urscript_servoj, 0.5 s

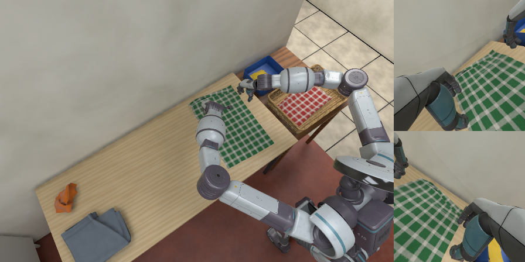R joints 128 35 -103 88 68 -63 60, 889 -115 125, -9 0 -100, 100 0 -9, 61, tips 21 17 153, 30 99 154, 6 99 154. L joints 140 35 -121 84 86 -46 42, 905 164 132, -9 2 -100, -98 20 9, 61, tips 21 -17 153, 30 -99 155, 6 -99 154. Torso joints 376. Base. Camera 291 626 1500, 37 -22 -90, -57 -82 -4
servoj([2.2405, 0.6081, -1.7965, 1.5278, 1.1950, -1.1043, 1.0537]) # right
rq_move(124) # right
set_thumb([0.021, 0.017, 0.153]) # right
set_index([0.030, 0.099, 0.154]) # right
set_middle([0.006, 0.099, 0.154]) # right
servoj([2.4433, 0.6100, -2.1204, 1.4658, 1.5042, -0.8023, 0.7326]) # left
rq_move(124) # left
set_thumb([0.021, -0.017, 0.153]) # left
set_index([0.030, -0.099, 0.155]) # left
set_middle([0.006, -0.099, 0.154]) # left
set_torso([0.376])
set_base([0.000, 0.000, 0.0000])

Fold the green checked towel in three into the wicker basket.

servoj([2.1693, 0.5363, -1.8375, 1.4220, 1.0655, -1.0263, 1.1775]) # right
rq_move(123) # right
set_thumb([0.022, 0.017, 0.153]) # right
set_index([0.030, 0.098, 0.154]) # right
servoj([2.3470, 0.5502, -2.1504, 1.3281, 1.3983, -0.6891, 0.8383]) # left
rq_move(123) # left
set_thumb([0.021, -0.018, 0.153]) # left
set_base([0.000, 0.000, -0.0001])
